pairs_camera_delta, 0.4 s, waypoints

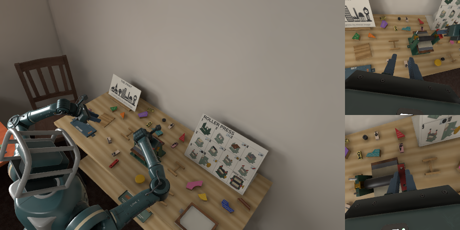R -89 165 1459, 34 30 89, 76 47 -45, 17. L -420 18 1416, 59 30 75, 48 62 -62, 32. Base. Camera 1298, 5 -72 -69

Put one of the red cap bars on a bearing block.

R: position x=-1 y=+7 z=+7 grip=-16 | L: position x=+0 y=+0 z=+0 | base forward=+0 left=+0 turn_left=+0.0
